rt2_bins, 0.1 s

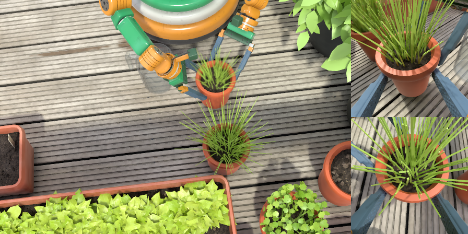R 409 20 128, 1 56 -83, 100 -1 0, 80. L 374 93 131, 67 -51 -54, -61 -80 0, 80. Camera 1012 -49 1400, -37 -1 -93, 11 99 -6

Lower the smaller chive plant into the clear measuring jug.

0 122 128 138 128 128 128 0 122 128 137 128 128 128 1
